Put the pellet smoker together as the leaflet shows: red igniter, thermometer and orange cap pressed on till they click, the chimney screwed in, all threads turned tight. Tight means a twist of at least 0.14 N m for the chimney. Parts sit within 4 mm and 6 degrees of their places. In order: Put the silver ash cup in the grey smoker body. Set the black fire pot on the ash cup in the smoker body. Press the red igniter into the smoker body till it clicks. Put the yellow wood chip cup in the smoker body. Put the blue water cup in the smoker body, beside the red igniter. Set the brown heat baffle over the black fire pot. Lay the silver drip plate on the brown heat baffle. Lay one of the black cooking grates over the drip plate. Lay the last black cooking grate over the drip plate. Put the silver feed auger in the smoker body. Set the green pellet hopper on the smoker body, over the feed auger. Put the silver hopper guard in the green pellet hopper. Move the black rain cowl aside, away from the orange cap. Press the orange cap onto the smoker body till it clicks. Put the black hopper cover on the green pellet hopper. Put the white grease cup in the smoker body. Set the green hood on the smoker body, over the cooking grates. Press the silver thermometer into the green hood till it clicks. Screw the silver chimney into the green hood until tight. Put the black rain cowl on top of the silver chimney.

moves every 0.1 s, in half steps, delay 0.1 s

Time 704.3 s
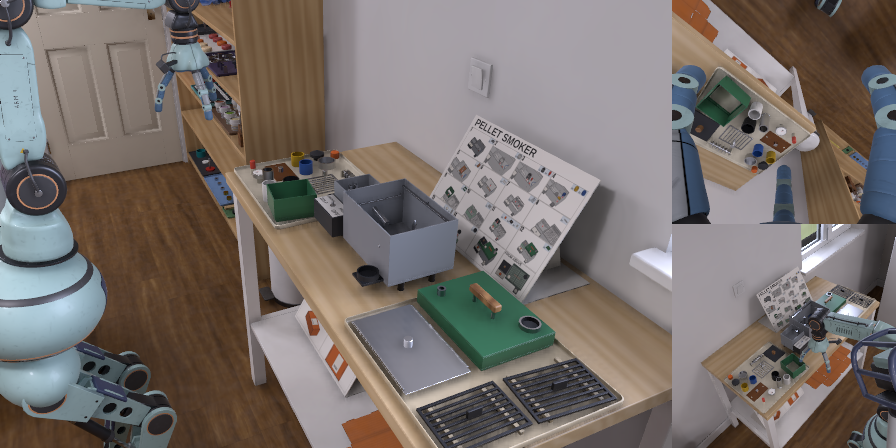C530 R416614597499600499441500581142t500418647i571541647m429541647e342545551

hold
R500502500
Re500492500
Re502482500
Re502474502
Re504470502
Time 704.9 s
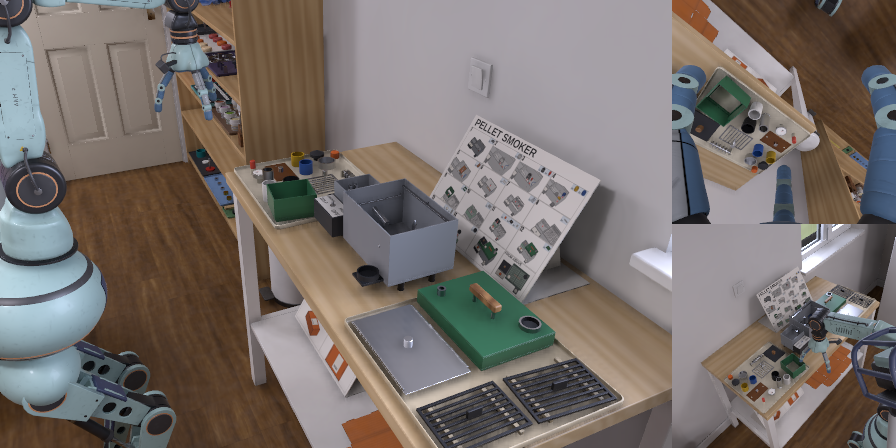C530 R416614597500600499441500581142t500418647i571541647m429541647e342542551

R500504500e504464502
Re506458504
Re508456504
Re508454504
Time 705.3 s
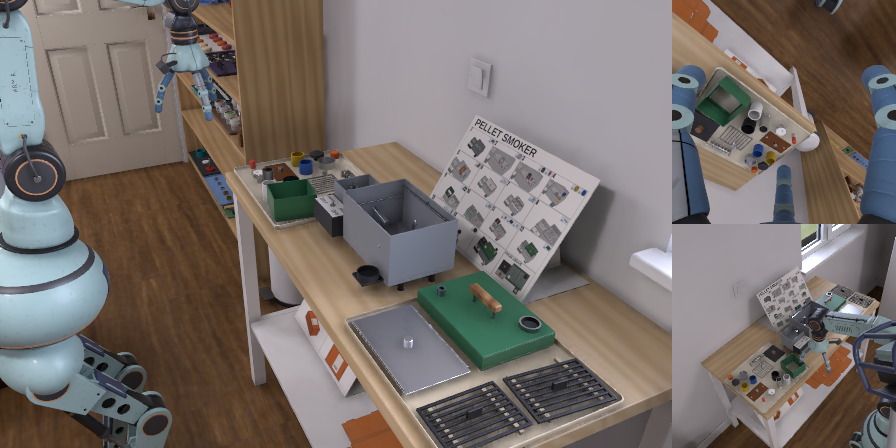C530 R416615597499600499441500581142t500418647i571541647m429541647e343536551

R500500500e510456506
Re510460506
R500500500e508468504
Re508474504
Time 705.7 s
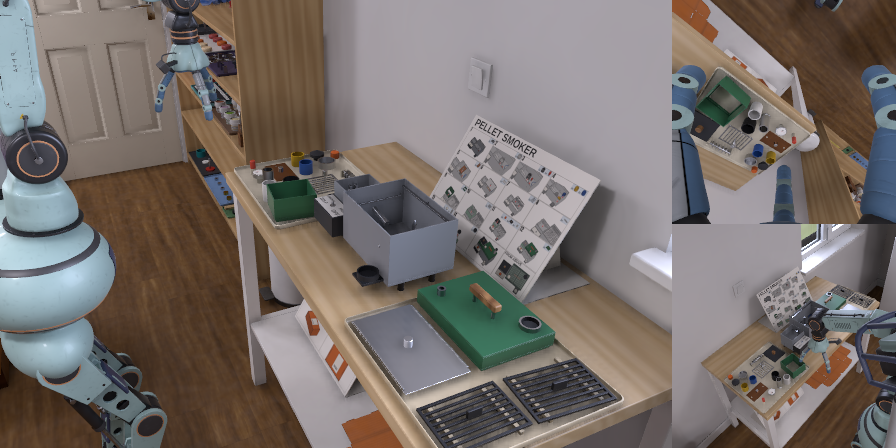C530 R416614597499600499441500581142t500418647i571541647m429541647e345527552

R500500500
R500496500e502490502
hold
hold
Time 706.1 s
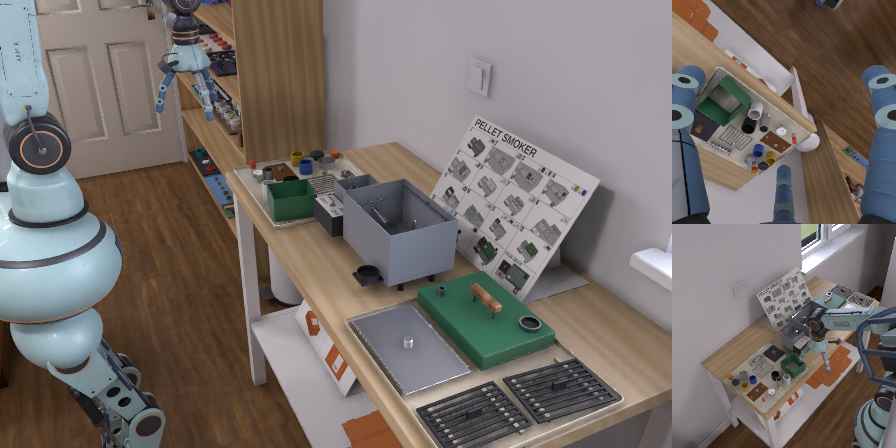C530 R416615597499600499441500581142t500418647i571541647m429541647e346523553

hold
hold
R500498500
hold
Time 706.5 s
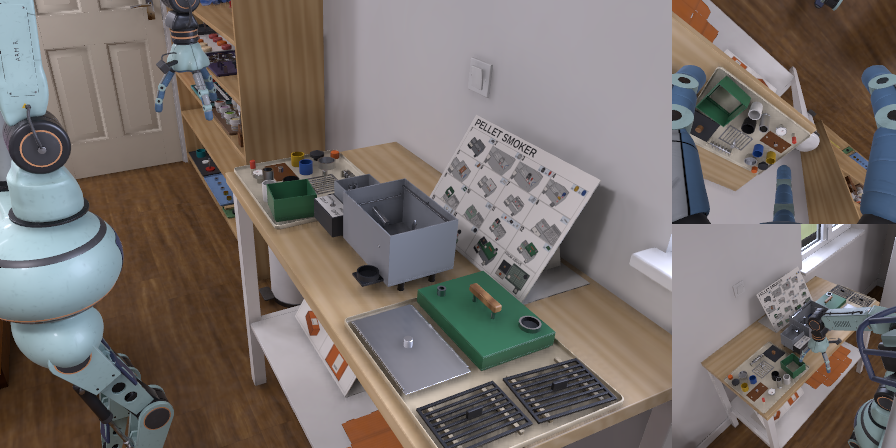C530 R416614597499600499441500581142t500418647i571541647m429541647e346523553

B503497499
B507493497
B511488495
B515484494
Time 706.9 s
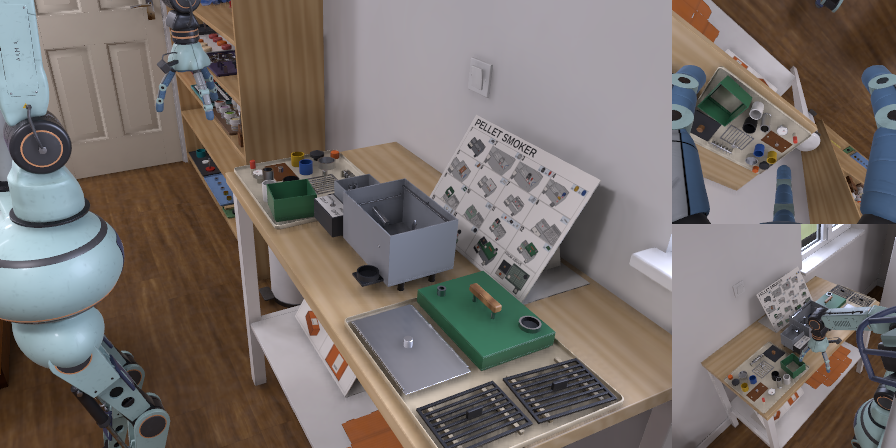C530 R417614596500600499441500581142t500418647i571541647m429541647e348523553

B518481493
B522477492
B525474490
B527471489
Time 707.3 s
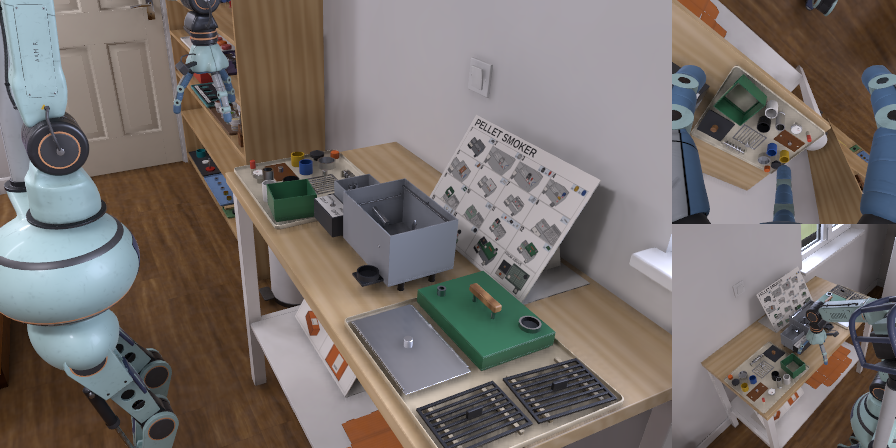C530 R429614593500600499443500582142t500418647i571541647m429541647e359523550

B529468488
B532466487
B534464486
B535463486
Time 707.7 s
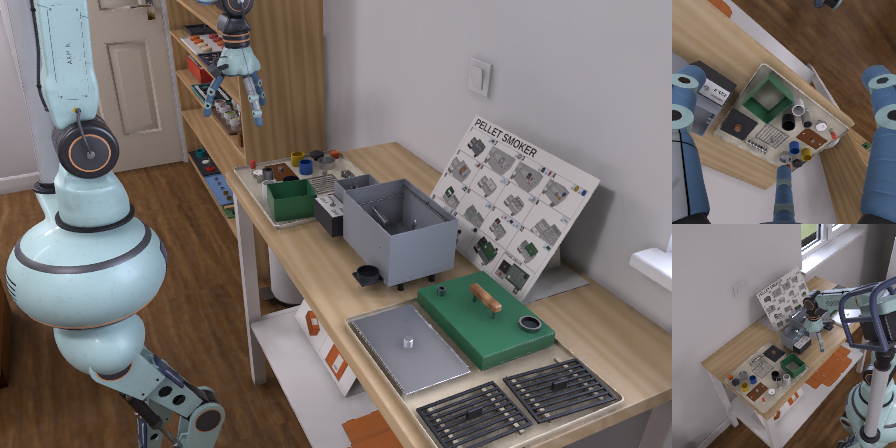C530 R449614586500600500446500584142t500418647i571541647m429541647e377523546

B536461485
B536461485
B535462485
B535462486
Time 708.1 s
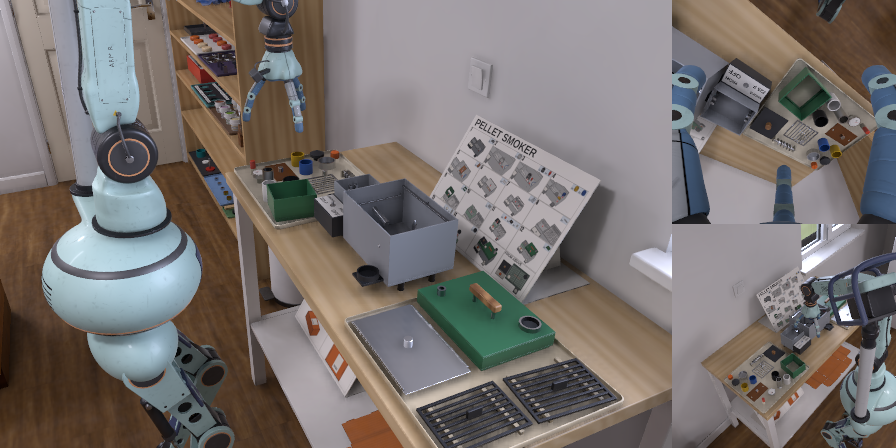C530 R473614576499600500450500586142t500418647i571541647m429541647e399523540

B535463486
B534464486
B531466487
B529469488
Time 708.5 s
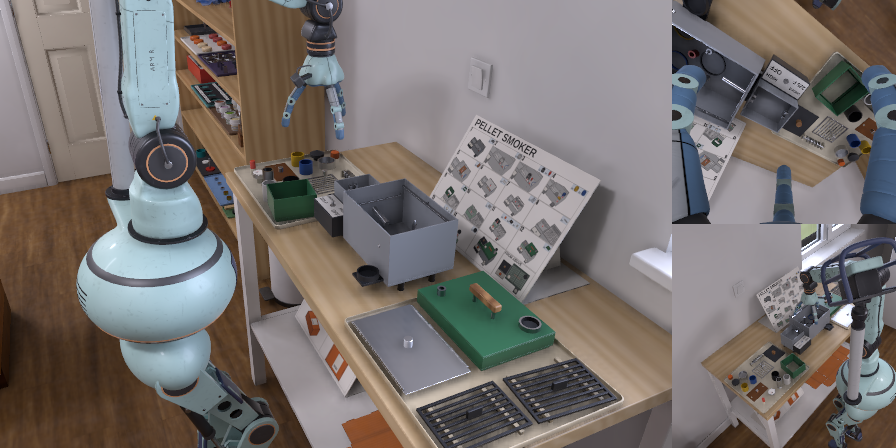C530 R499614565499600500454500589142t500418647i571541647m429541647e425523532

B527471489
B524474490
B521478492
B518482493
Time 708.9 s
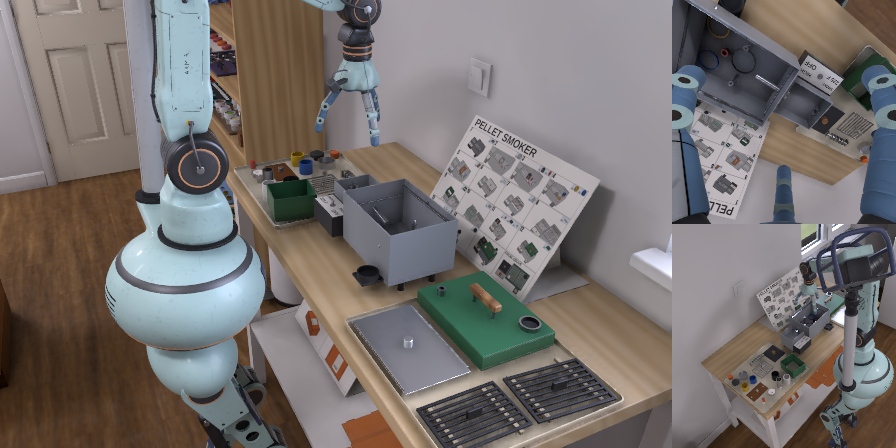C530 R516614557499600500457500590142t500418647i571541647m429541647e440523526

B514486494
B510489496
B506493498
hold
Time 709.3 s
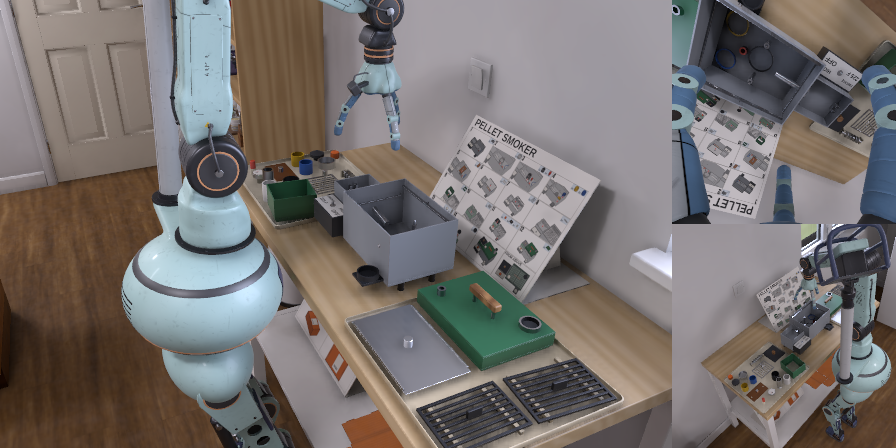C530 R523614553499600500458500591142t500418647i571541647m429541647e446523524

hold
hold
R498504511t500512500i490494500m510494500
R497510519
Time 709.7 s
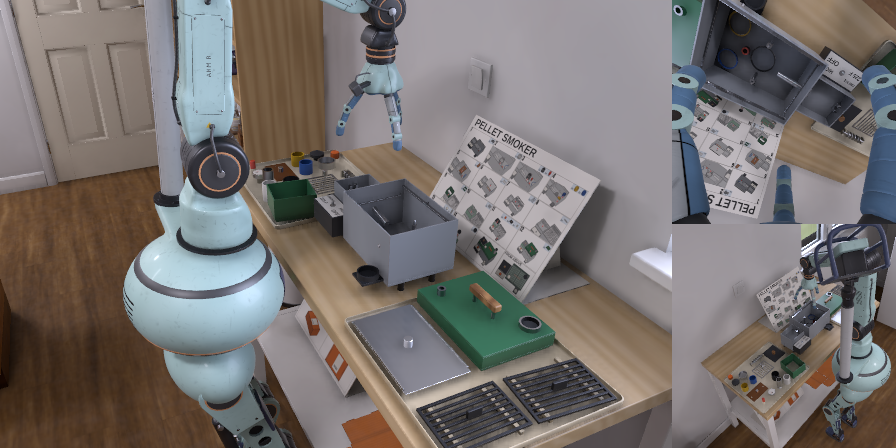C530 R523614553499600500458500591142t500418647i571541647m429541647e447523524

R495514529t500511500i491495500m509495500
R494514535500498500500t500507499i491495499m509495499
R493518544t500506500i491495500m509495500
R492522550t500505500i491495500m509495500
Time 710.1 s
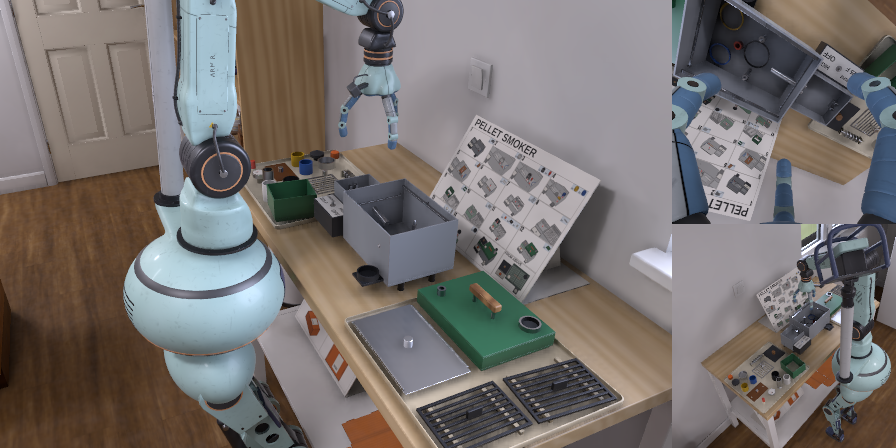C530 R522617560499600499457501590117t500433647i557533647m443533647e450523525

R489524557502498500500t500506500i490494500m510494500
R489524558t500507500i490494500m510494500
R487524559502498500500t500508500i490494500m510494500
R489524558t500508500i490494500m510494500
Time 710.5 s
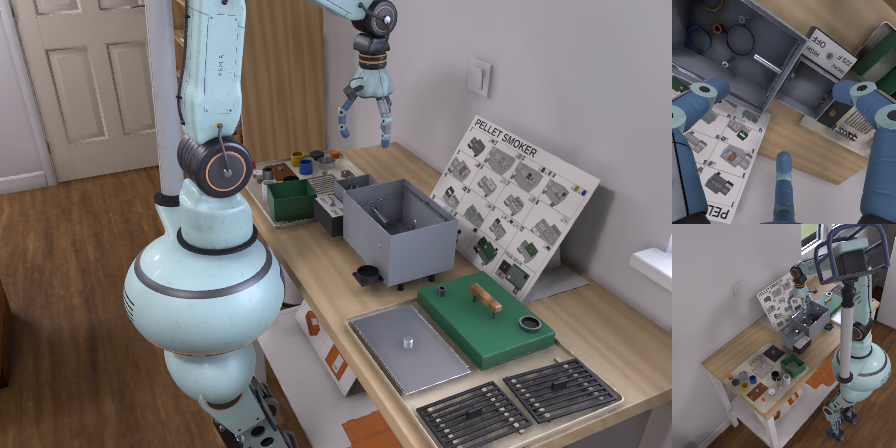C530 R520622570500600499456501590097t500439647i547527647m453527647e453523528

R489526558500496502500t500508500i490494500m510494500
R489526558t500508500i490494500m510494500
R489526558502498500500t500508500i489494500m511494500
R487524557502498500500t500511500i489494500m511494500
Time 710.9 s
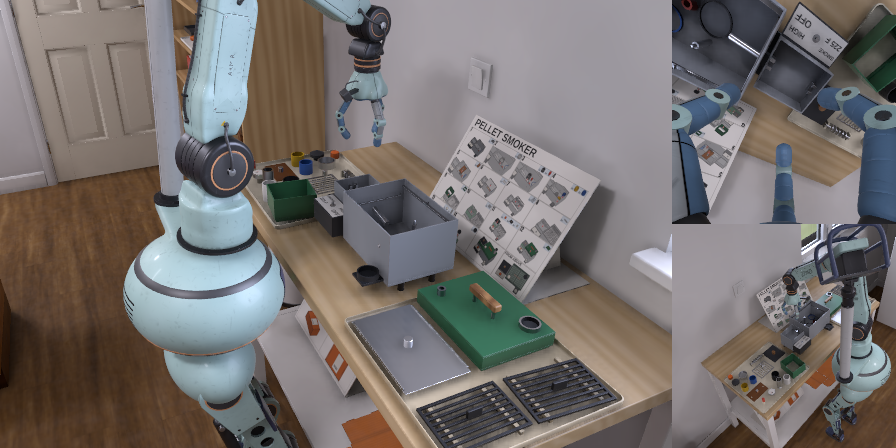C530 R518628583499600499454501589073t500449647i536521647m464521647e459525534

R487524559502496500500t500512500i489494500m511494500
R489524558t500512500i489494500m511494500
R489526558502498500500t500512500i493496500m507496500
R489526558502496500500t500513500i495497500m505497500
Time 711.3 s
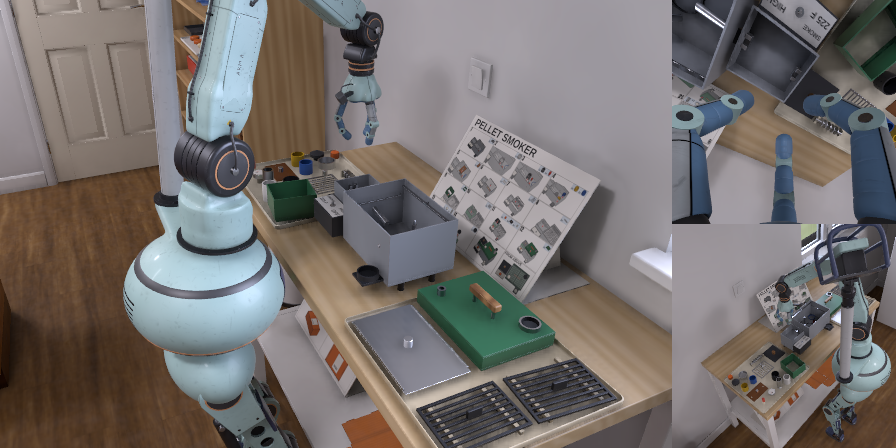C530 R515634597500600499453501588042t500464647i522513647m478513647e465528543

R487526559t500513500i496498500m504498500
R487526559502498500500t500503499i495497498m505497498
R489524558502496500500t500510495i484490492m516490492
R489524558t500504499i495497498m505497498
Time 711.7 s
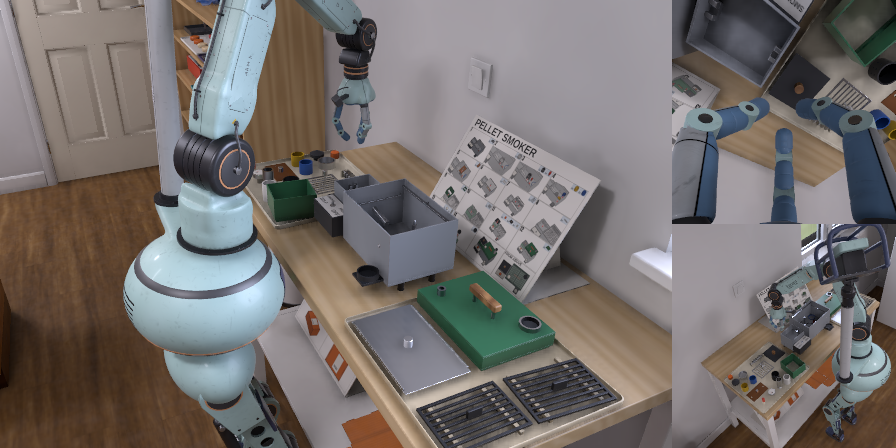C530 R512639611500600500450500587026t500476646i517510646m483510646e468532552

R489526558500498500500t500512496i489494494m511494494
R489526558500496500500t500515494i486492491m514492491
R489526558t500498503i508505504m492505504
R489524558502496500500t500493505i511507506m489507506
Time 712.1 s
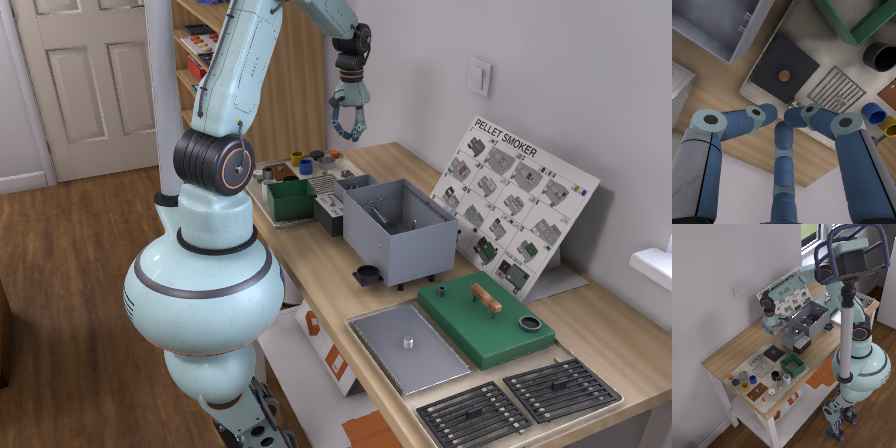C530 R510644622500600499449501586001t500487642i506503641m494503641e470536559

R487524559t500491505
R487526559502498500500
R489526558502496500500t500499500
R489524558
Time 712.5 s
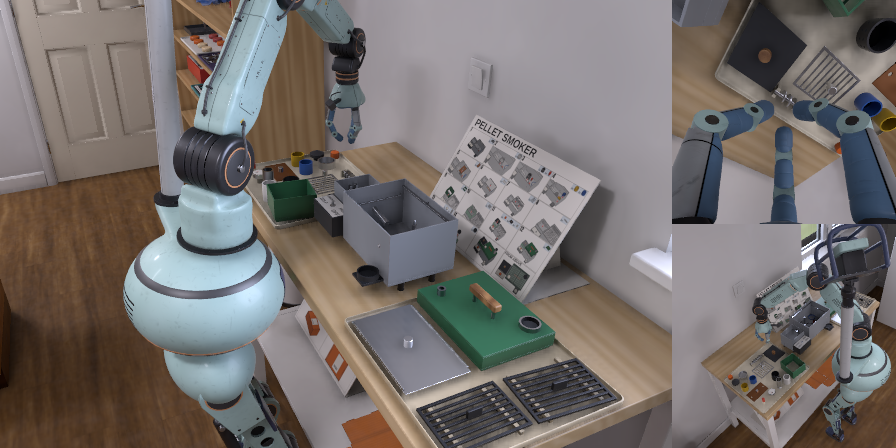C530 R507651636500600499446501584023t500480647i517510647m483509647e473543572

R489524558
R487526559500498500500
R487526557500496500500
R489526558502496500500
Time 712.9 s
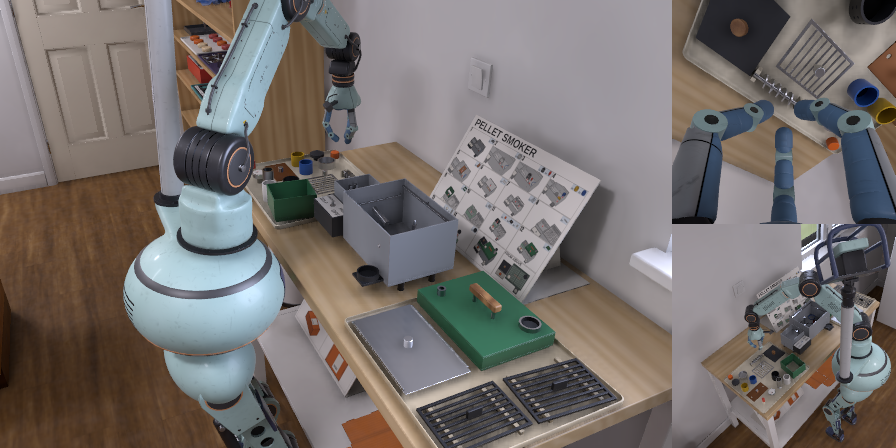C530 R505655647500600499445501584023t500480647i517510647m483510647e473549579

R489526558
R489526558502498500500
R487524559
R487526559502498500500
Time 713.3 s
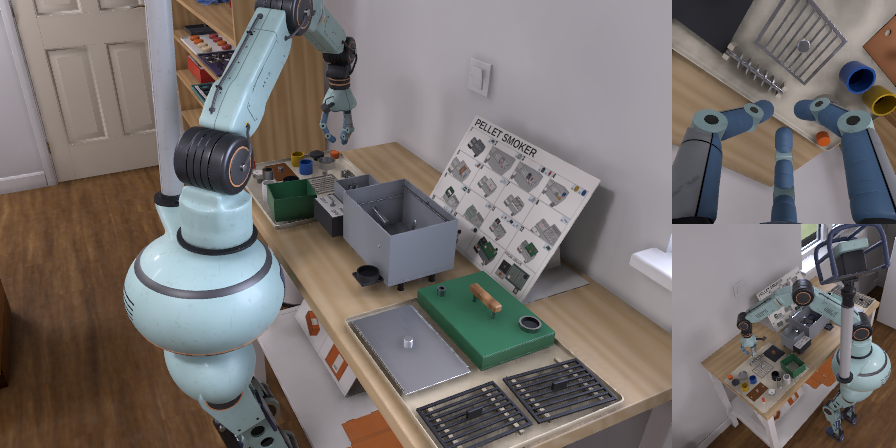C530 R503661660500600499443501582023t500480647i517510647m483510647e473559588

R489526558502496500500
R491524554
R492520550
R491518544
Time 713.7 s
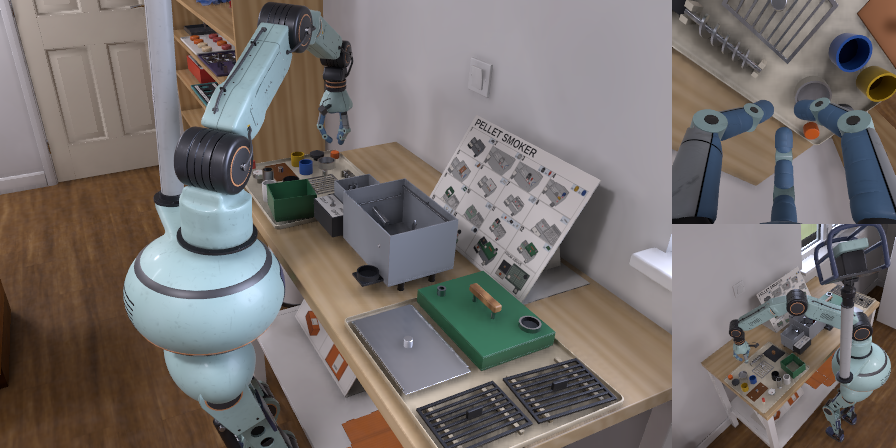C530 R500667674500600500442501581023t500480647i517510647m483510647e473573599

R492516536500498500500
R494512527
R498508514
hold
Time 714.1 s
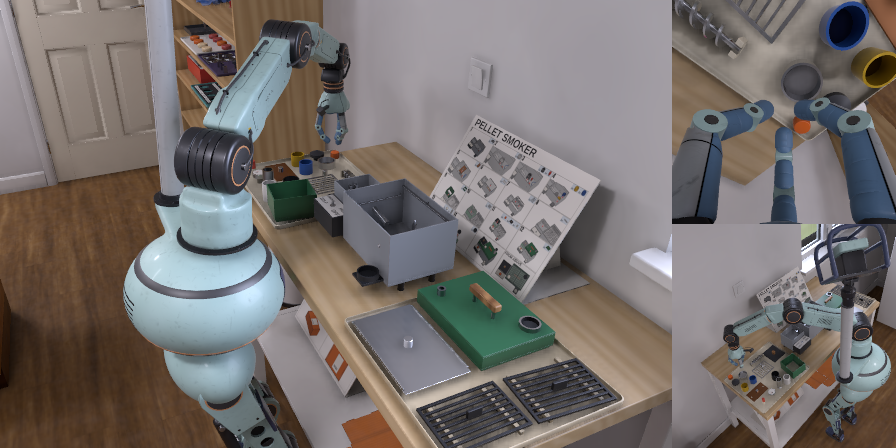C530 R499670681500600499441501581023t500480647i517510647m483510647e472581603

R500498500
hold
hold
hold
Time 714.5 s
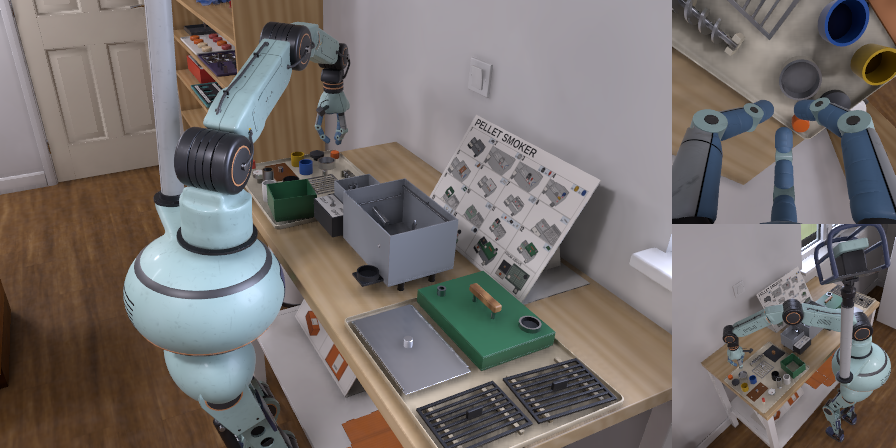C530 R499670681500600500441500581023t500480647i517510647m483510647e472581603

R502520502
R504542501
R506558501502500502500
R504564501
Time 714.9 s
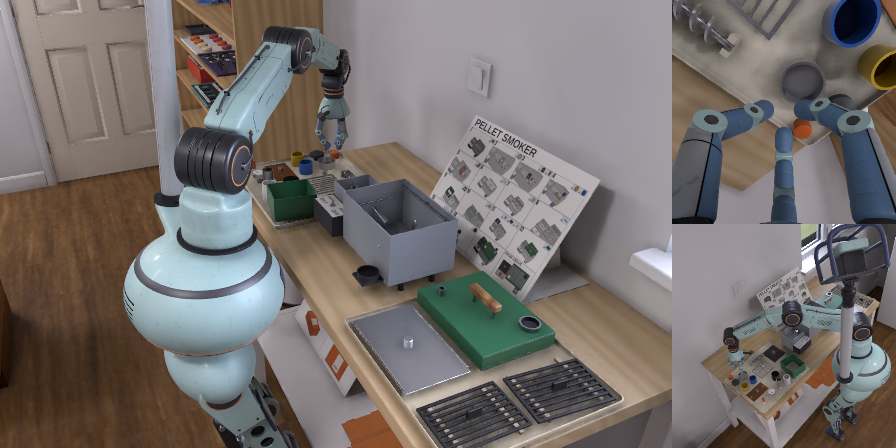C530 R499678682500600500441500581023t500480647i517510647m483510647e473585604

R502560502
R502552500
R500530500
R500510500
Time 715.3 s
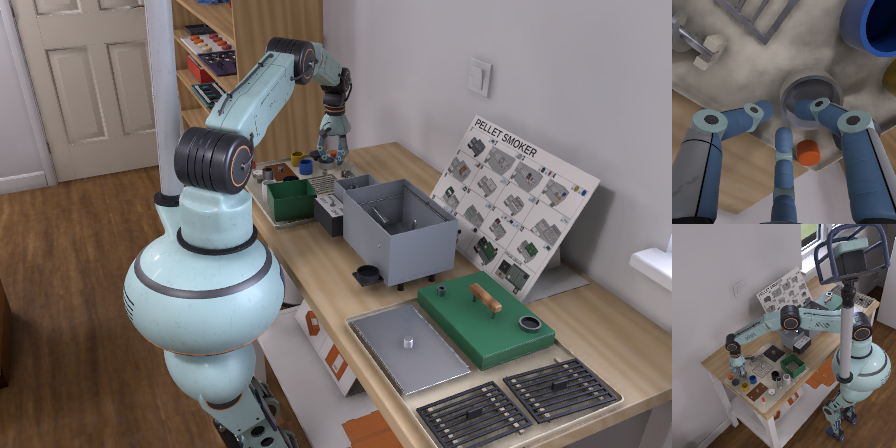C530 R500688681500600500441499581023t500480647i517510647m483510647e474590605

hold
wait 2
Rt500505500i496497500m505498500
hold
Rt500505500i495497500m505497500
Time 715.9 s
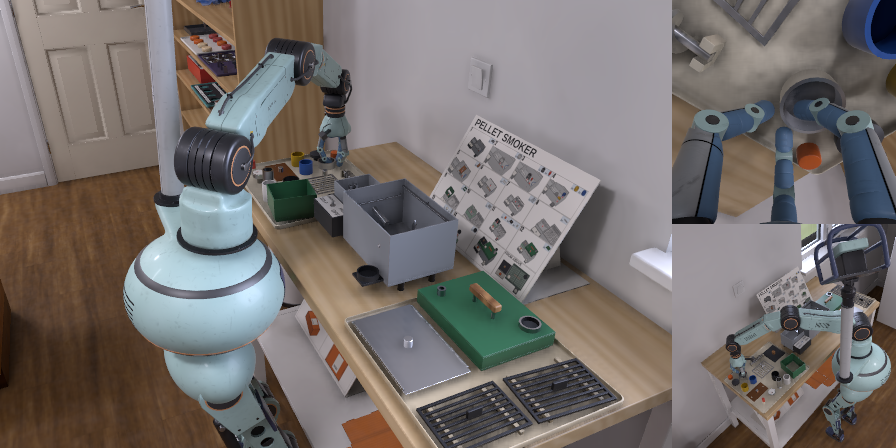C530 R500688682500600501441499581019t500482647i516509647m485509647e474591606

Rt500505500i495498500m505497500
Rt500505500i495498500m505497500
Rt500505500i495497500m505497500
Rt500505500i495497500m505497500
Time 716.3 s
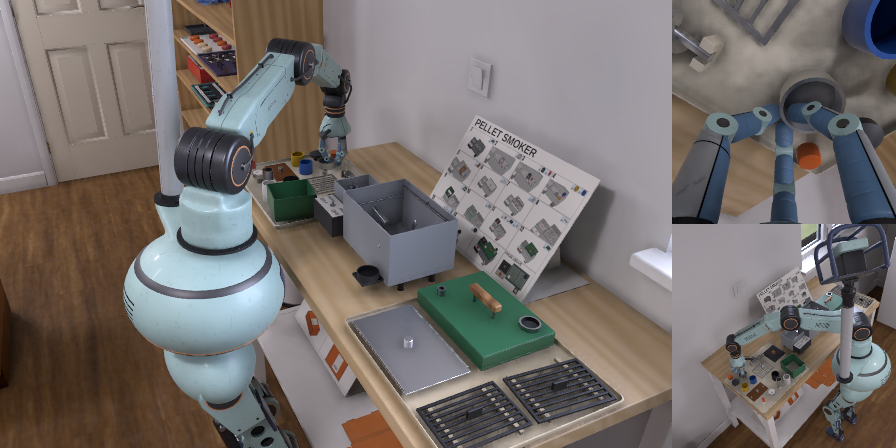C530 R500688682500600501441499581007t500489647i510506647m490506647e474591606

Rt500506500i495497500m505497500
Rt500504498i494497497m505497497
Rt500510494i486492490m513493491
Rt500515489i479488483m520489484
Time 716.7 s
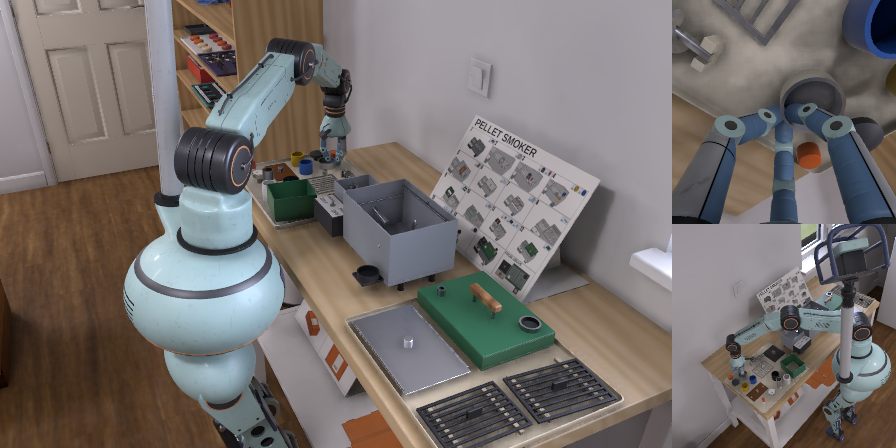C530 R500688682500600501441499581001t500491647i508505648m493504647e474590606

Rt500516490i478487483m520490485
R500494500
R500468500m517495489
R501440494
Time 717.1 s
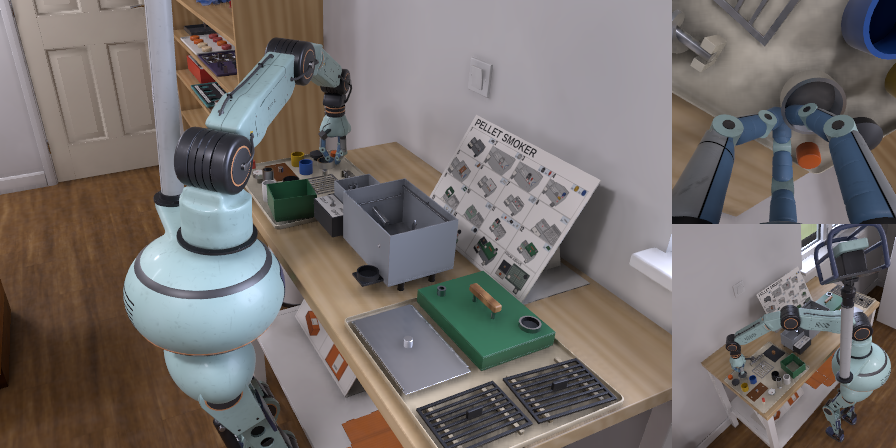C530 R500687682500600501441499581000t500494645i508504646m496500644e474590605

R509430468500498500500i479487484m518493487
R520434436
R528444412498496500500i480486484
R532456398498494500500
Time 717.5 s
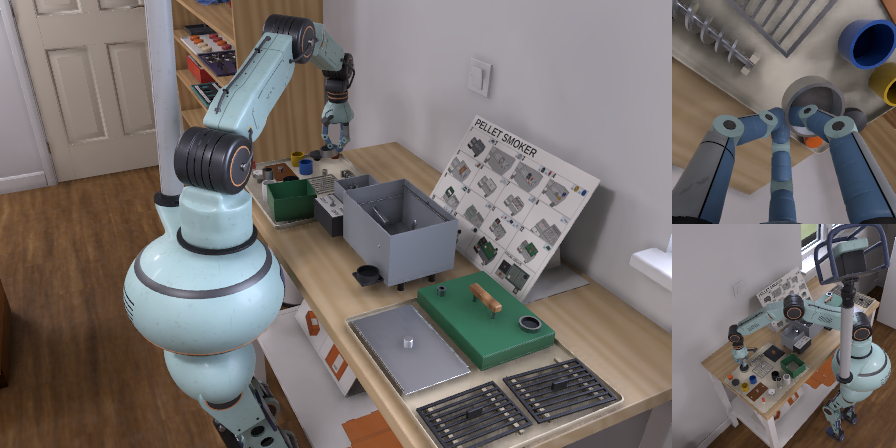C530 R503672670500600501439499580000t500494645i506506646m495499644e475571596

R533466391498494500500
R533468391498494500500i481485485
R535468391498494500500
R535470393498492500500
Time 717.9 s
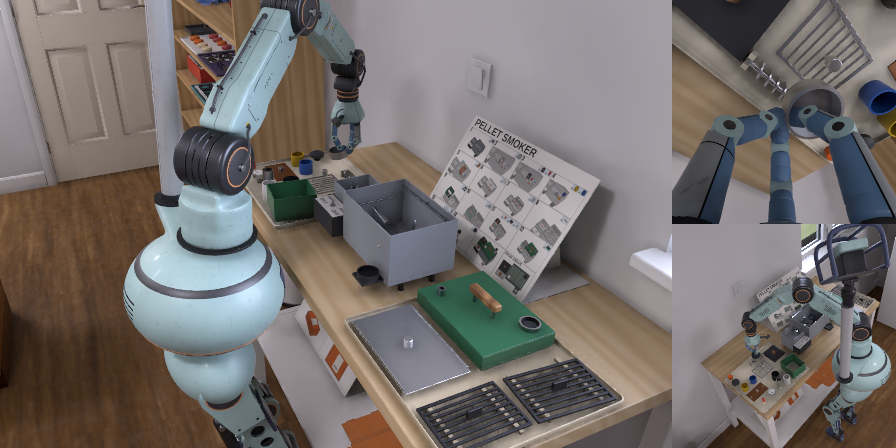C530 R510665647500600501436499577000t500494645i506506646m495498644e477554581

R535470391498492500500
R533470391498492500500
R533468391498492500500
R533468391498492500500
